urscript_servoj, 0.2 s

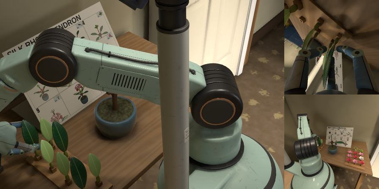R joints -42 63 67 -29 86 53, 425 255 81, -11 -70 -71, 99 0 -16, 30, tips 0 -23 147, 20 11 146, -20 12 147. Torso joints 309. Base. Camera -371 667 1016, 49 -56 -66, -75 -66 0
servoj([-0.7385, 1.0969, 1.1696, -0.5088, 1.5026, 0.9173])
rq_move(200)
set_thumb([0.000, -0.023, 0.147])
set_index([0.020, 0.011, 0.146])
set_middle([-0.020, 0.012, 0.147])
set_torso([0.309])
set_base([0.000, 0.000, 0.0000])

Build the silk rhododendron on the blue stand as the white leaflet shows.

servoj([-0.7369, 1.0924, 1.1801, -0.5093, 1.4974, 0.9190])
set_index([0.020, 0.012, 0.147])
set_base([0.000, 0.000, -0.0001])
